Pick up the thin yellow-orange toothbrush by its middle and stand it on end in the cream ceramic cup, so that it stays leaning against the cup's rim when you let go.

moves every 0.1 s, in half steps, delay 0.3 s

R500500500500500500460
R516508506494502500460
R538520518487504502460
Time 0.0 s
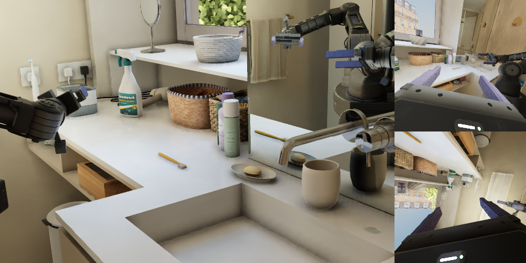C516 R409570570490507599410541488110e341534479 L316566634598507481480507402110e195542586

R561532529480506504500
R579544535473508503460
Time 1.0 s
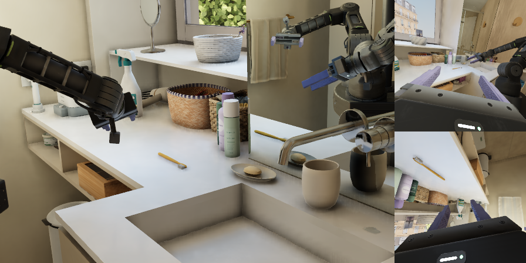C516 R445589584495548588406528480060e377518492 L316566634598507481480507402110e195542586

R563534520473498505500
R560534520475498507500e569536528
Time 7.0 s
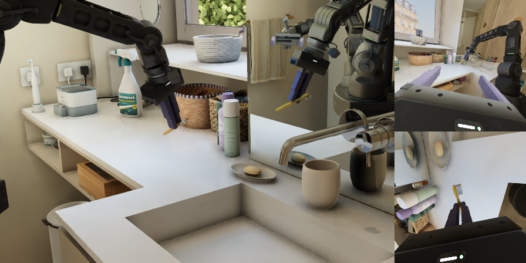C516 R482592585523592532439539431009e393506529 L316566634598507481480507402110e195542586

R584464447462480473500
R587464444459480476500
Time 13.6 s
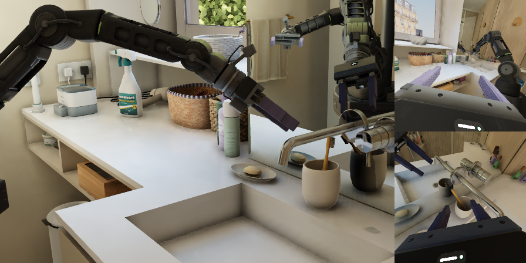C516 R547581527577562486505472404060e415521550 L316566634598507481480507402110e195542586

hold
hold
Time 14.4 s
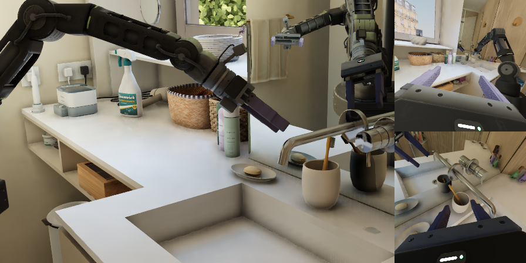C516 R543581525577563487508471405060e410517547 L316566634598507481480507402110e195542586

hold
hold
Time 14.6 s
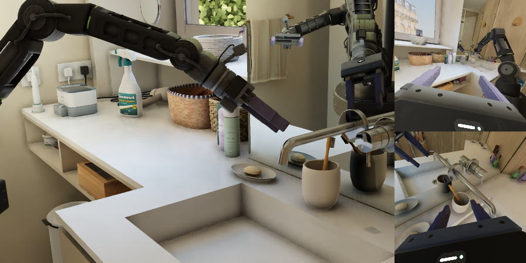C516 R543581525577563487508471405060e410517547 L316566634598507481480507402110e195542586

hold
hold
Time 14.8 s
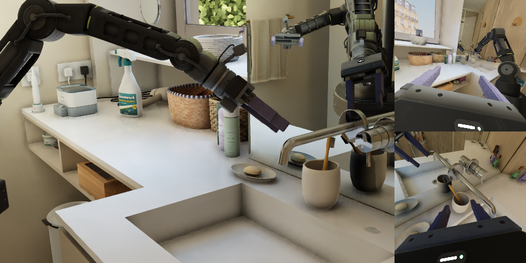C516 R543581525577563487508471405060e410517547 L316566634598507481480507402110e195542586

hold
hold
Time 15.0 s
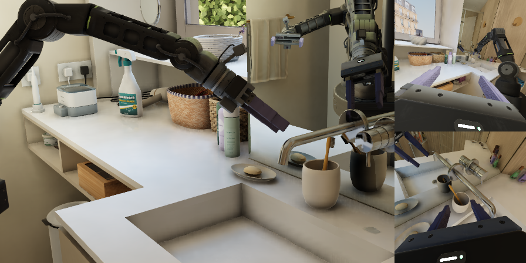C516 R543581525577563487508471405060e410517547 L316566634598507481480507402110e195542586

hold
hold
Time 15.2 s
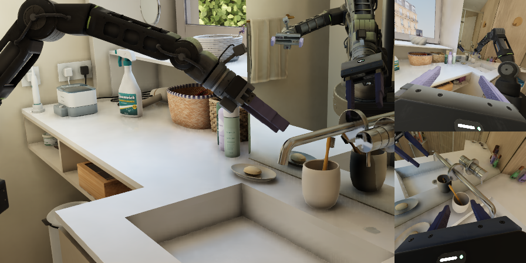C516 R543581525577563487508471405060e410517547 L316566634598507481480507402110e195542586

done
